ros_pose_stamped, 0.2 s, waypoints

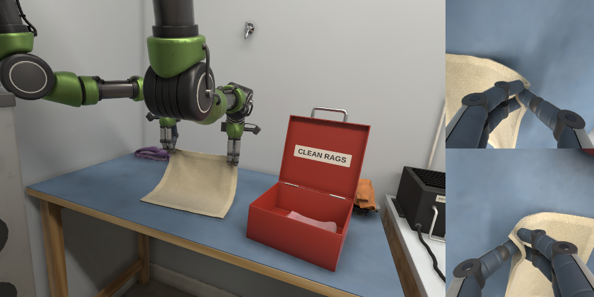R 577 -168 125, 5 0 -100, -93 -38 -4, 0, tips 0 -7 145, 12 5 148, -12 4 147. L 551 67 135, 8 -5 -100, 99 16 7, 0, tips 0 7 145, 12 -4 147, -12 -3 147. Base. Camera -257 -481 397, 89 38 -25, 41 -91 7
right_pose: {position: {x: 0.5766, y: -0.1680, z: 0.1251}, orientation: {x: -0.830, y: 0.558, z: -0.018, w: 0.014}}
right_gripper: {position: 0.0000}
right_thumb: {thumb_x: 0.0000, thumb_y: -0.0072, thumb_z: 0.1446}
right_index: {index_x: 0.0115, index_y: 0.0052, index_z: 0.1480}
right_middle: {middle_x: -0.0115, middle_y: 0.0037, middle_z: 0.1465}
left_pose: {position: {x: 0.5507, y: 0.0667, z: 0.1347}, orientation: {x: 0.650, y: 0.758, z: 0.006, w: 0.048}}
left_gripper: {position: 0.0000}
left_thumb: {thumb_x: 0.0000, thumb_y: 0.0067, thumb_z: 0.1451}
left_index: {index_x: 0.0115, index_y: -0.0037, index_z: 0.1468}
left_middle: {middle_x: -0.0115, middle_y: -0.0029, middle_z: 0.1469}
base: {forward: 0.0000, left: 0.0000, turn_left: 0.000}

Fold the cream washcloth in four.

right_pose: {position: {x: 0.5840, y: -0.1669, z: 0.1167}, orientation: {x: -0.829, y: 0.558, z: -0.021, w: 0.015}}
right_thumb: {thumb_x: 0.0000, thumb_y: 0.0176, thumb_z: 0.1303}
right_index: {index_x: 0.0115, index_y: -0.0180, index_z: 0.1352}
right_middle: {middle_x: -0.0115, middle_y: -0.0159, middle_z: 0.1356}
left_pose: {position: {x: 0.5593, y: 0.0678, z: 0.1260}, orientation: {x: 0.650, y: 0.758, z: 0.008, w: 0.050}}
left_gripper: {position: 0.0005}
left_thumb: {thumb_x: 0.0000, thumb_y: -0.0185, thumb_z: 0.1298}
left_index: {index_x: 0.0115, index_y: 0.0163, index_z: 0.1359}
left_middle: {middle_x: -0.0115, middle_y: 0.0181, middle_z: 0.1352}
base: {forward: -0.0001, left: 0.0001, turn_left: 0.000}
